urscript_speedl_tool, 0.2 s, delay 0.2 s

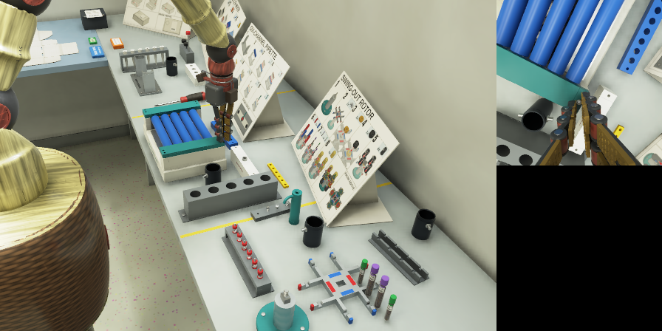R -59 762 1206, 0 100 0, 61 0 79, 8. Base. Camera 886, 2 59 81, 100 -3 0

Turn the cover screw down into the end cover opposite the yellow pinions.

speedl(in_tool([0.004, -0.014, 0.000, 0.00, 0.00, 2.20]), a=5)
rq_move(230)
set_base([0.000, 0.000, 0.00])
